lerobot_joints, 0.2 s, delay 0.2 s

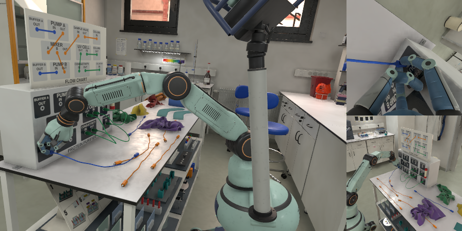R joints -28 38 59 -26 45 39, 675 292 68, 53 2 -85, 85 2 53, 21, tips 0 28 102, 11 -7 139, -12 -7 139. Torso joints 145. Base. Camera 10 928 455, 27 -93 -25, -95 -29 8
{"j1.pos": -28.1, "j2.pos": 38.4, "j3.pos": 59.2, "j4.pos": -25.9, "j5.pos": 45.1, "j6.pos": 38.9, "grip.pos": 15, "thumb_x.pos": 0.0, "thumb_y.pos": 28.1, "thumb_z.pos": 102.3, "index_x.pos": 11.2, "index_y.pos": -6.8, "index_z.pos": 139.4, "middle_x.pos": -11.8, "middle_y.pos": -7.0, "middle_z.pos": 139.4, "t1.pos": 144.9, "forward.pos": 0.0, "left.pos": 0.0, "turn_left.pos": 0.0}

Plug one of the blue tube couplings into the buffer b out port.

{"j1.pos": -28.5, "j2.pos": 36.8, "j3.pos": 62.2, "j4.pos": -27.3, "j5.pos": 43.6, "j6.pos": 40.5, "grip.pos": 3, "thumb_x.pos": 0.0, "thumb_y.pos": 28.2, "thumb_z.pos": 102.2, "index_x.pos": -7.3, "index_y.pos": -4.1, "index_z.pos": 130.3, "middle_x.pos": 7.6, "middle_y.pos": -3.9, "middle_z.pos": 130.4, "t1.pos": 144.9, "forward.pos": 0.1, "left.pos": 0.0, "turn_left.pos": 0.0}
